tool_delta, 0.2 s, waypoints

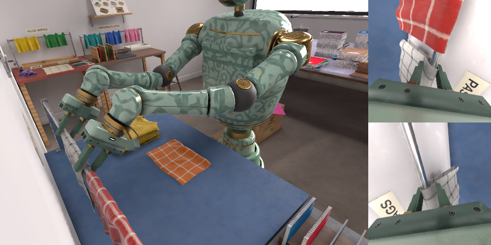R -402 372 599, -50 71 -50, 55 71 45, 31. L -271 374 433, -61 70 -38, -54 -71 -44, 30. Base. Camera 1376, -2 50 87, 100 4 0

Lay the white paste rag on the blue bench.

R500501500500500500497 L500500500500500500498 B500500500
